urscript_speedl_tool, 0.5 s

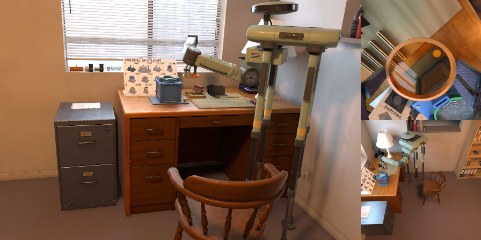R 94 382 2244, 1 100 0, -48 0 -88, 111. Base. Camera 576, 1 31 95, 100 -5 0

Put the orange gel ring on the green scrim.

speedl(in_tool([-0.180, 0.123, -0.082, 0.00, 0.00, 0.04]), a=5)
rq_move(38)
set_base([0.000, 0.000, 0.000])
